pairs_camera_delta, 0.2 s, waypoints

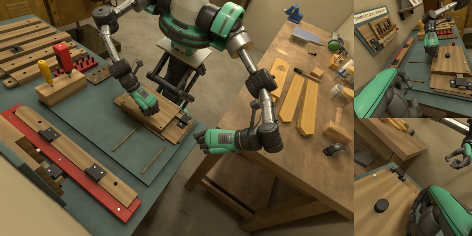R -123 -23 799, -11 64 76, 91 37 -18, 1, tips 18 34 106, 19 56 108, 7 43 69, -10 41 62, -21 40 56. L 101 79 650, -23 28 93, 97 13 21, 12, tips 18 -28 107, 18 -66 108, 7 -44 74, -10 -40 66, -21 -39 59. Base. Camera 1515, 21 -61 -77

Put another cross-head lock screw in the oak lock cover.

R: position x=+32 y=+28 z=-11 rotation rx=+1.3 ry=-3.6 rz=-4.6 grip=-1 thumb thumb_x=+0 thumb_y=+2 thumb_z=+0 index index_x=+1 index_y=-2 index_z=-1 middle middle_x=+0 middle_y=+0 middle_z=+0 ring ring_x=+0 ring_y=+0 ring_z=+0 little little_x=+0 little_y=+0 little_z=+0 | L: position x=+0 y=+0 z=+1 rotation rx=+0.1 ry=+0.0 rz=+0.0 grip=+1 thumb thumb_x=+0 thumb_y=+0 thumb_z=+1 index index_x=+0 index_y=+1 index_z=+1 middle middle_x=+0 middle_y=+0 middle_z=+0 ring ring_x=+0 ring_y=+0 ring_z=+0 little little_x=+0 little_y=+0 little_z=-1 | base forward=+0 left=+0 turn_left=+0.0
